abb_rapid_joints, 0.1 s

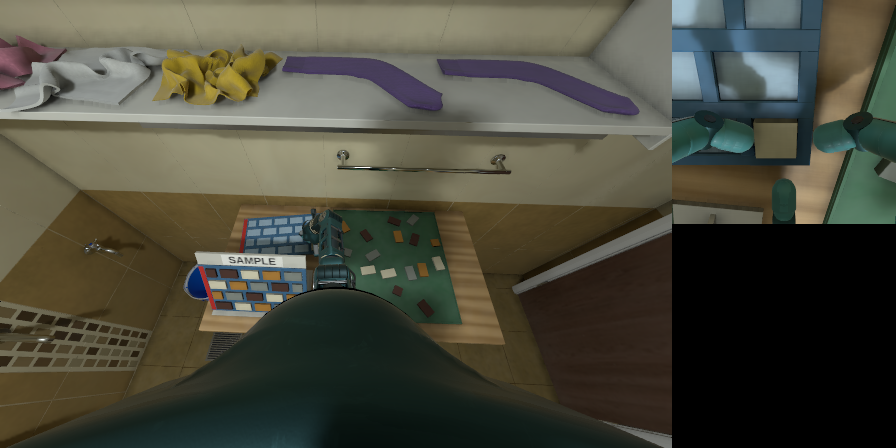R joints -3 28 48 41 -62 102, 546 84 31, 0 0 -100, -41 -91 0, 47, tips 0 -32 136, 27 16 136, -27 16 136. Torso joints 811. Base. Head 0 57. Camera 100 1 892, 54 0 -84, 0 -100 0
MoveAbsJ [-2.5,27.9,47.9,40.5,-61.8,101.6], vmax, fine, tool0;
g_MoveTo 46.9;
Set_thumb [0.0,-32.1,136.3];
Set_index [27.3,15.7,136.4];
Set_middle [-27.5,15.8,136.4];
Set_torso [810.8];
Set_base [0.0,0.0,0.0];
Set_head [0.1,57.3];

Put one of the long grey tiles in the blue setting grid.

MoveAbsJ [3.0,25.4,55.1,40.0,-70.0,98.9], vmax, fine, tool0;
g_MoveTo 46.7;
Set_thumb [0.0,-31.6,136.4];
Set_index [27.3,16.1,136.3];
Set_middle [-27.2,15.4,136.3];
Set_head [0.2,57.3];
